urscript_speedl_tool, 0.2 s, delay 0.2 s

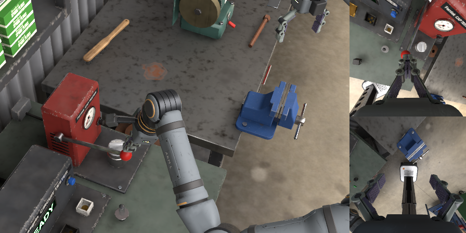R 395 844 1035, 0 100 0, 91 0 41, 106. L -40 1014 767, -33 92 20, -9 -24 97, 0. Camera 1249, 6 76 65, 100 -8 0

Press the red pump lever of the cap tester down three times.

speedl(in_tool([0.002, -0.001, 0.000, 0.00, 0.00, 0.00]), a=5) # right
rq_move(0) # right
speedl(in_tool([0.001, -0.001, 0.000, 0.00, 0.00, 0.00]), a=5) # left
rq_move(255) # left
